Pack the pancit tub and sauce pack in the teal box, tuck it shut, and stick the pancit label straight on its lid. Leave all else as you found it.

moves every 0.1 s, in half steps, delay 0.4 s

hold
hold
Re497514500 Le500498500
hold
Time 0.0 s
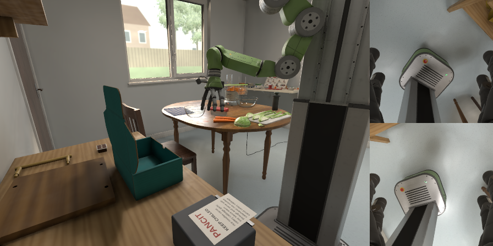C516 R529544458489597480471516594126t518426647i518574647m482574647r482426647e609500450 L615545316486599493406489531126t518574647i518426647m482426647r482574647e657503387

hold
R502498501 L502498501
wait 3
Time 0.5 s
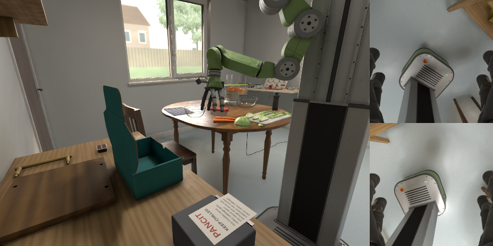C516 R529544458489597480471516594126t518426647i518574647m482574647r482426647e608502450 L615545316486599493406489531126t518574647i518426647m482426647r482574647e657503387

B501498500
B502490498
B505478496
B508466494
B510456493
B512448492
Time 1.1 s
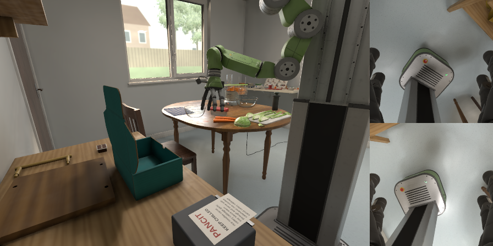C516 R529544458489597480471516594126t518426647i518574647m482574647r482426647e608502450 L615545316486599493406489531126t518574647i518426647m482426647r482574647e656503387

B513443491
B514440490
B513440490
B512444491
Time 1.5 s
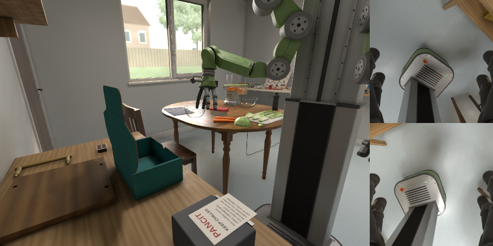C516 R521544468488597481473515595126t518426647i518574647m482574647r482426647e598502459 L604545324485599493406488533126t518574647i518426647m482426647r482574647e646503395

B511449492
B510457493
B508467494
B505478496
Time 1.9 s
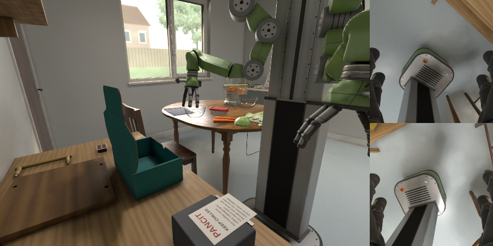C516 R502544488488597481475516596126t518426647i518574647m482574647r482426647e581502477 L581545343486599493407489535126t518574647i518426647m482426647r482574647e626503412

hold
hold
hold
hold
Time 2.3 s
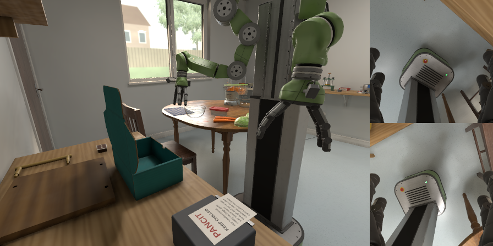C516 R488545505488597481477516596126t518426647i518574647m482574647r482426647e567501491 L565544358486599493408489537126t518574647i518426647m482426647r482574647e612503425

hold
hold
hold
hold
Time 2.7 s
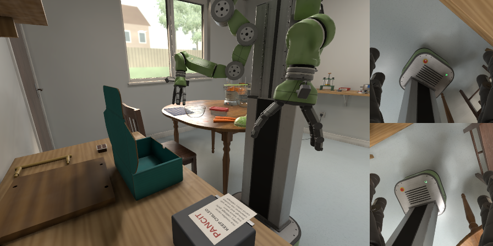C516 R488544505488597481477516596126t518426647i518574647m482574647r482426647e566501493 L564545358485599494408489538126t518574647i518426647m482426647r482574647e610503426

hold
hold
hold
Rt500496498i500504498m500504498r500496498
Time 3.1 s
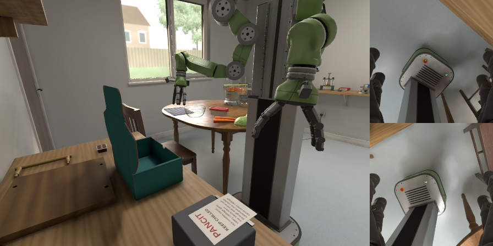C516 R488544506488597481478516596126t518426647i518574647m482574647r482426647e566502492 L564545359485599494408489538126t518574647i518426647m482426647r482574647e610503426

Rt500487492i500514493m500514493r500486493
Rt500479486i500522487m500522487r500478487
Rt500479484i500523485m500523485r500477485
Rt500486488i500516488m500516488r500484488
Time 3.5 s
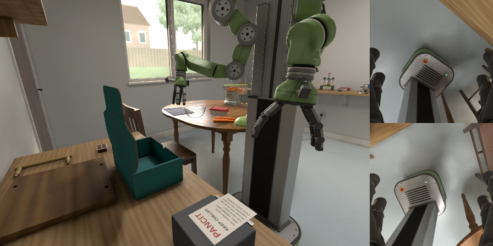C516 R488544506488597481478516596126t518426647i518574647m482574647r482426647e566502493 L564545358485599494408489538126t518574647i518426647m482426647r482574647e610503427

hold
hold
hold
R458492504500504507500t500503502i500498501m500498501r500502501 L469490477490498503500
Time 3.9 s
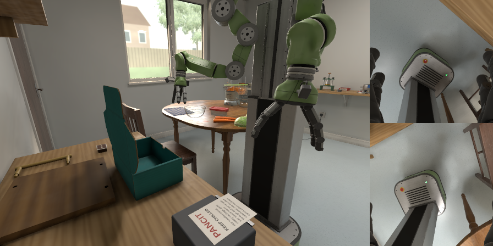C516 R488544506488597481478516596126t518405633i518594635m482594635r482406635e566502493 L564545359485599494408489538126t518574647i518426647m482426647r482574647e610503426

R415486507499508514500t500508507i500491505m500491505r500509505 L438480452478498506500
R394482506501508518500t500513511i500487509m500487509r500513509 L422474445471496509500
R393480500501508518500t500512509i500487508m500487508r500513508 L419470448467496511500
R396474496502510521500t500512509i500489508m500489508r500511508 L421466452463496513500
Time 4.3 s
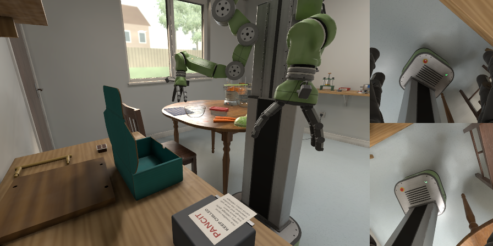C516 R488544506488597481478516596126t518399627i518602629m482602629r482398629e566502493 L564545358485599494408489538126t518574647i518426647m482426647r482574647e610503426

R401470489504510525500t500505504i500493504m500493504r500507504 L425462457457496515500
R408466477507510530500t500503502i500495503m500495503r500505503 L433458466453496517500
R417462464509512534500t500503502i500496503m500496503r500504503 L442458474453496520500
R434456449511514543500t500509503i500484506m500484506r500516506 L448460479452496522500
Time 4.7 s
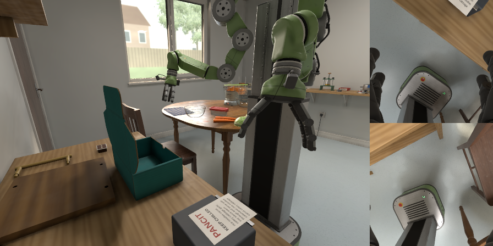C516 R468541506476596482481513597126t518412637i518590637m482590637r482410637e553505497 L549540348481595476408491537126t518574647i518426647m482426647r482574647e607506419

R449456438513516549500t500500501i500499501m500499501r500501501 L450462480452498522500
R467456433512514554500t500506502i500488504m500488504r500512504 L453466483451500523500
R481460434511512556500t500497499i500506498m500506498r500494498 L458472486451502523500
R492472440508508556500t500498499i500505498m500505498 L463482493452504522500
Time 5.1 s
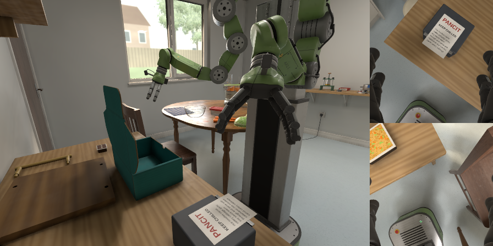C516 R447534502457590489487505599126t518418642i518582642m482582642r482418642e545506499 L534532339473580447407493537126t518574647i518426647m482426647r482574647e607508418

R499482447508506556500 L470492500452506522500
R505490456506502556500 L481498509453510523500
R511498466504496555500 L492502514457516521500
R515500476502490551500 L503502512463522517500
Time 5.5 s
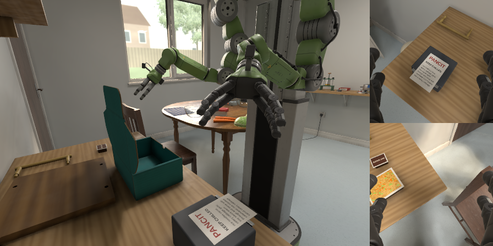C516 R438525489428570503498494600126t518424645i518573646m482573646r482427646e554509499 L524524334464553424408492538126t518574647i518426647m482426647r482574647e611510419

R516500485502486548500 L511500506467526515500
R515498493501482543500 L511498498475530514500
R510496500502476538500 L508498493484532508500
R505498504500472530500 L504502488493532502500
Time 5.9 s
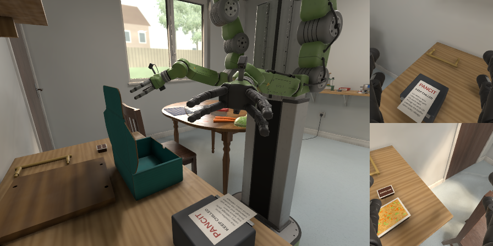C516 R438522480408538507503490599126t518420643i518580643m482580643r482420643e566510504 L519522335453520414412493547126t518574647i518426647m482426647r482574647e618512421

R499504504501472516500 L499502484500532497500
R489504504504470505500 L496498482504534495500
R480498503504464501500 L493496482508534493500
R474498498507464490500e461512466 L491494481513532485500
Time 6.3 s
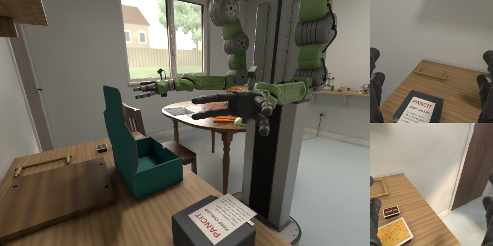C516 R440521478400507496495489599126t518420643i518580643m482580643r482420643e574511507 L520521335435500424424496565126t518574647i518426647m482426647r482574647e621512428

R472500494508468479500e448516479 L488486479515530479500
R468502489510474470500e439514492 L487476481519526474500
R466500485511476461500e427512501 L485466484521522471500e459508438
R468496479515480456500e415510507 L484456488522514467500e461506429
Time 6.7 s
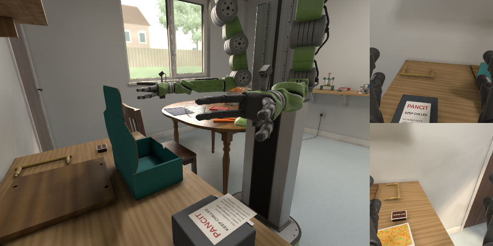C516 R438521478404501473473486595126t518420643i518580643m482580643r482420643e575511500 L519522332419504441441496581126t518574647i518426647m482426647r482574647e615513430

R473496473517484450500e406506510 L482452494522508464500e457500421
R477490463520488450500e395498507 L479444502520502463500e452492420
R479486457521492448500e386490500 L477442511520498460500e443484418
R486482452522494449500e380480491 L476440522517492460500e434476424
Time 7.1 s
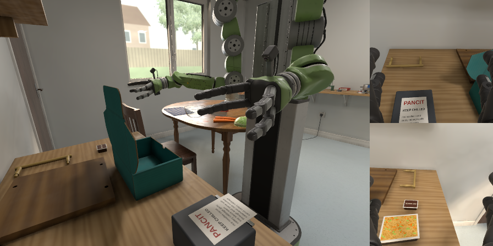C516 R431522475413521455452487587126t518420643i518580643m482580643r482420643e562514497 L515517328412524459457494590126t518574647i518426647m482426647r482574647e606514421

R492478447525498449500e379470478 L476442532515488459500e427470434
R498478442527500450500e380462464 L479442542512482459500e419460448
R503478445526502455500e392456455 L481448546508480462500e417456464
R505484466519502471500 L491468533505488476500
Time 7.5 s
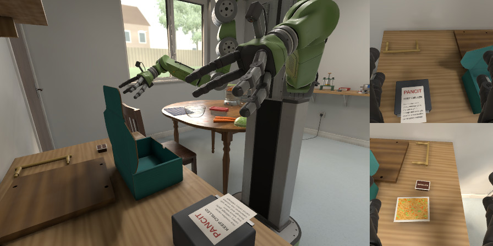C516 R426521468431555453441494581126t518420643i518580643m482580643r482420643e542514498 L511507328421552467457492590126t518574647i518426647m482426647r482574647e597513405

L499486514503496490500
hold
hold
R504498501
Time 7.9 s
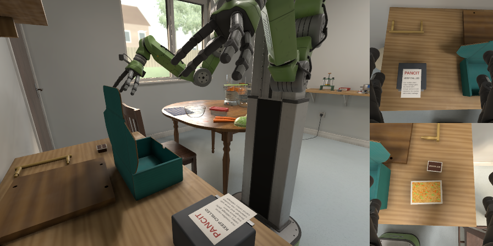C516 R425518456454582466440500580126t518420643i518580643m482580643r482420643e518507491 L507496335443574464445498583126t518574647i518426647m482426647r482574647e581506394

hold
R500504500 L499504502
R500512500e496510499 L500512500e500512500
R502522501e496524499 L502522501e498526499
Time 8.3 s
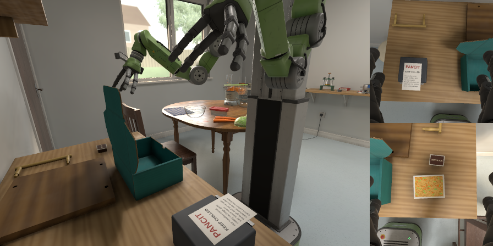C516 R426517455458585469440500580126t518420643i518580643m482580643r482420643e515506490 L507495337447577463443500582126t518574647i518426647m482426647r482574647e578504393

R504532501e496536499 L504534501e498538499
R504542501e498542499 L502544501e502544501
R502554501e503546500 L503554500e505550504
R502552501e502546501 L502552501e503550502
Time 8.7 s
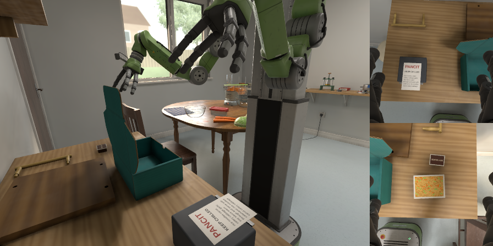C516 R426518455458586469440500580126t518420643i518580643m482580643r482420643e515506490 L506496337447577464443500582126t518574647i518426647m482426647r482574647e578505393

R502548501e500546500 L502548501e502548501
R502544501e498546499 L502544501e500546500
R502544501e496544499 L503542500e498546499
R503542500e496544499 L503540500e498544499
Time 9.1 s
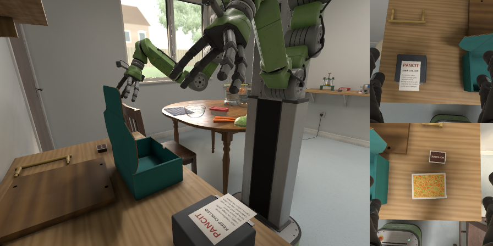C516 R426528455458586469440500580126t518420643i518580643m482580643r482420643e515515490 L506506337447577464443500582126t518574647i518426647m482426647r482574647e579514394

R503544500e498544499 L502544501e500546500
R502544501e498544499 L502544501e500546500
R502542501e497544500 L502542501e498546499
R502542501e496544499 L502542501e498546499
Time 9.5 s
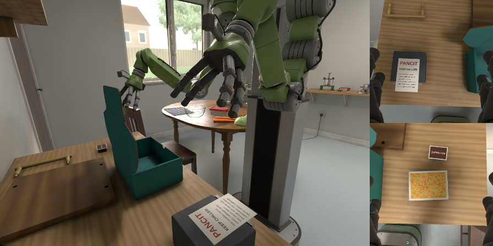C516 R426538455458585469440500580126t518420643i518580643m482580643r482420643e516525490 L506516337447577464443500582126t518574647i518426647m482426647r482574647e579524394

R503542500e498544499 L502544501e498546499
R503542500e498544499 L503544500e500546500
R502542501e497544500 L503542500e498544499
R502536501e496542499 L502536501e495542496
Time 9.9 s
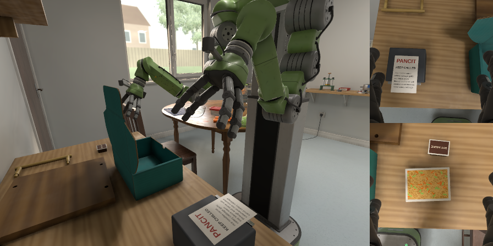C516 R426547455458586469440500580126t518420643i518580643m482580643r482420643e516534490 L506525337447577464443500582126t518574647i518426647m482426647r482574647e579533394

R502528501e491536498 L502526501e492536494
R502514501e494520498 L502512501e495522496
hold
hold
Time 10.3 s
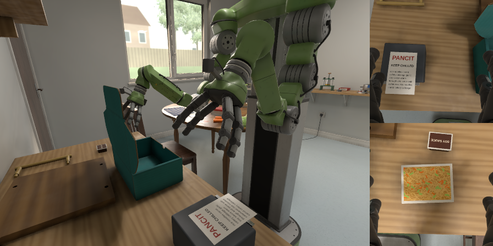C516 R426557455458586469440500580126t518420643i518580643m482580643r482420643e515544490 L506535337447577464443500582126t518574647i518426647m482426647r482574647e579543394

hold
hold
hold
R498536489500498500500
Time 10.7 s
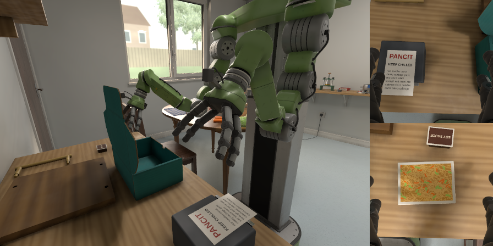C516 R426560455458586469440500580126t518420643i518580643m482580643r482420643e515549490 L506538337447577464443500582126t518574647i518426647m482426647r482574647e578548393

R497570478t500503502i500497502m500497502r500503502 L503500500
R497580478t500506503i500495502m500495502r500506502
R495568484500498500500t500503501i500498501m500498501r500503501
R494556488
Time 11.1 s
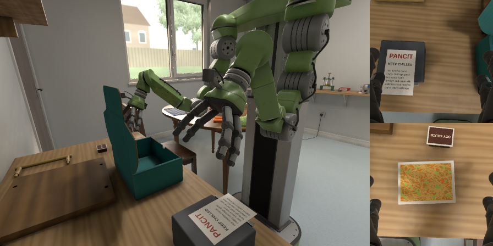C516 R426560455458586469440500580126t518420643i518580643m482580643r482420643e515549490 L506538337447577464443500582126t518574647i518426647m482426647r482574647e578548393

R493546492
R495528496t500499500r500499500
hold
R503500500
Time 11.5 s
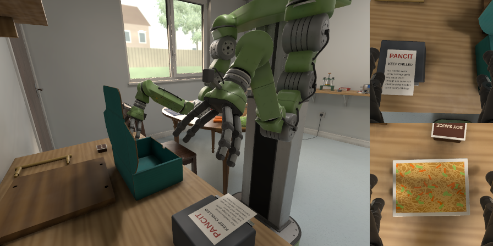C516 R425575451459586469439500579126t518424645i518576645m482576645r482425645e519551489 L506538337447577464443500582126t518574647i518426647m482426647r482574647e578548393

Rt500503502i500498501m500498501r500502501
Rt500509502i500492502m500492502r500507502
Rt500513502i500489502m500489502r500512502
Rt500510500i500489501m500489501r500511501
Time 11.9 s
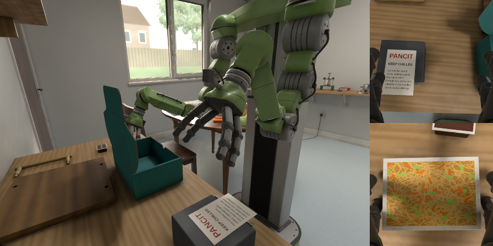C516 R423582450460586469439500579126t518423645i518577645m482577645r482423645e519552489 L506538337447577464443500582126t518574647i518426647m482426647r482574647e578548393

Rt500508499i500488500m500500501r500502500
Rt500498500i500497501m500497501r500502501
Rt500502503i500491503m500488503r500510503
Rt500508504i500484504m500479504r500519504
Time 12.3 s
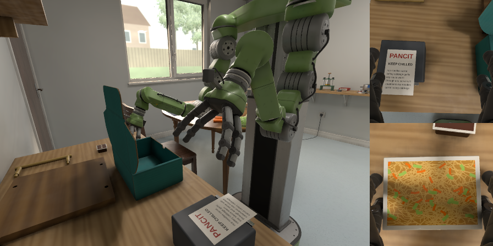C516 R423582450459586469439500579122t518432647i518570647m482570646r482430647e520552489 L506538337447577464443500582126t518574647i518426647m482426647r482574647e578548393

R502498501t500511503i500482504r500520504
Rt500511502m500485503
Rr500517504
hold
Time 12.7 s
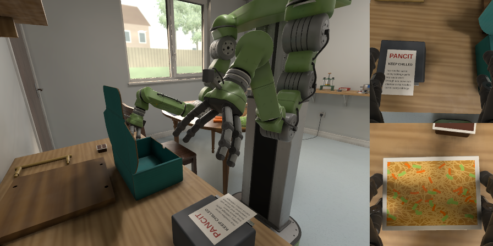C516 R423582450459586469439500579118t518433647i518566647m482567647r482432647e520552489 L506538337447577464443500582126t518574647i518426647m482426647r482574647e578548393

Ri500482503
R502496501
R503472500
R504442495
R509414487500502500500
R515402479
R521402471500502500500
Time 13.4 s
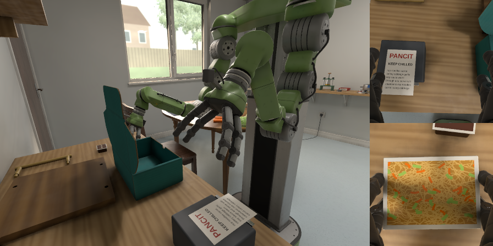C516 R424581450460586469439500579115t518434648i518565647m482564647r482435647e519552489 L506538337447577464443500582126t518574647i518426647m482426647r482574647e578548393

R526410462500502500500
R534432448500502500500
R541448431500502500500
R552472416
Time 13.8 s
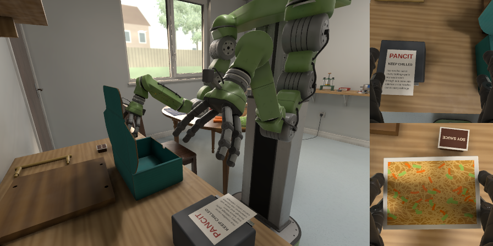C516 R425564447459586469440500580115t518434648i518565647m482564647r482435647e516549487 L506538337447577464443500582126t518574647i518426647m482426647r482574647e578548393

R556486407498502499500
R558494404e515502456 Le498498499
R558496404
R557498403500500500500
